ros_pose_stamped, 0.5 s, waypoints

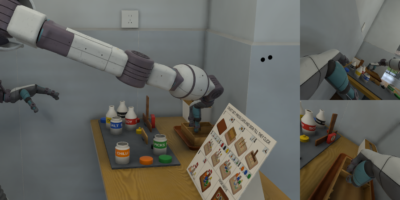R 850 -405 43, -1 2 -100, 55 83 1, 1, tips 21 47 153, 34 68 155, 9 69 154. L 373 115 140, 35 -85 -38, -92 -25 -29, 119, tips 21 14 152, 30 -130 154, 6 -130 154. Base. Camera -662 -1641 672, 68 69 -25, 72 -69 2
right_pose: {position: {x: 0.8498, y: -0.4050, z: 0.0426}, orientation: {x: -0.290, y: -0.957, z: -0.006, w: 0.009}}
right_gripper: {position: 0.0013}
right_thumb: {thumb_x: 0.0214, thumb_y: 0.0473, thumb_z: 0.1532}
right_index: {index_x: 0.0338, index_y: 0.0685, index_z: 0.1547}
right_middle: {middle_x: 0.0091, middle_y: 0.0695, middle_z: 0.1542}
left_pose: {position: {x: 0.3725, y: 0.1154, z: 0.1399}, orientation: {x: 0.610, y: -0.566, z: 0.504, w: 0.232}}
left_gripper: {position: 0.1190}
left_thumb: {thumb_x: 0.0214, thumb_y: 0.0136, thumb_z: 0.1519}
left_index: {index_x: 0.0299, index_y: -0.1297, index_z: 0.1536}
left_middle: {middle_x: 0.0058, middle_y: -0.1302, middle_z: 0.1545}
base: {forward: 0.0000, left: 0.0000, turn_left: 0.000}

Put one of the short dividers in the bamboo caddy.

right_pose: {position: {x: 0.8499, y: -0.4051, z: 0.0429}, orientation: {x: -0.289, y: -0.957, z: -0.005, w: 0.009}}
right_gripper: {position: 0.0044}
right_thumb: {thumb_x: 0.0212, thumb_y: 0.0450, thumb_z: 0.1537}
right_index: {index_x: 0.0338, index_y: 0.0696, index_z: 0.1548}
right_middle: {middle_x: 0.0092, middle_y: 0.0705, middle_z: 0.1542}
left_pose: {position: {x: 0.3727, y: 0.1152, z: 0.1397}, orientation: {x: 0.610, y: -0.566, z: 0.504, w: 0.232}}
left_index: {index_x: 0.0299, index_y: -0.1296, index_z: 0.1536}
left_middle: {middle_x: 0.0058, middle_y: -0.1301, middle_z: 0.1545}
base: {forward: -0.0001, left: -0.0001, turn_left: 0.000}
